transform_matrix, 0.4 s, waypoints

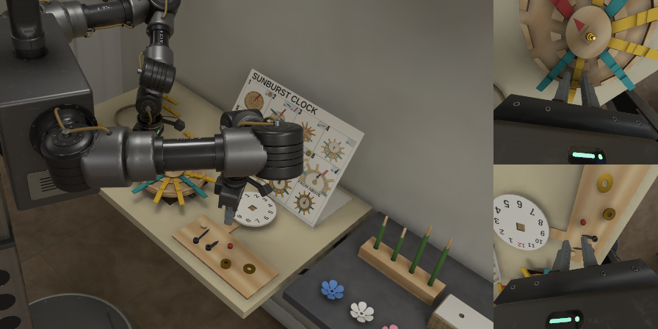R 451 -200 97, 0 0 -100, -64 -77 0, 21. L 349 130 60, 0 0 -100, -64 -77 0, 21. Base. Camera -76 -1122 1138, 40 66 -63, 89 -44 10
right matrix: 0.771 -0.637 -0.004 0.451 -0.637 -0.771 -0.001 -0.200 -0.002 0.003 -1.000 0.097; gripper: 0.021
left matrix: 0.770 -0.637 0.001 0.349 -0.637 -0.770 0.001 0.130 0.000 -0.001 -1.000 0.060; gripper: 0.021
base: 0.000 0.000 0.000

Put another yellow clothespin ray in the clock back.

left matrix: 0.492 -0.871 -0.001 0.486 -0.871 -0.492 0.002 0.211 -0.002 0.000 -1.000 0.074; gripper: 0.025
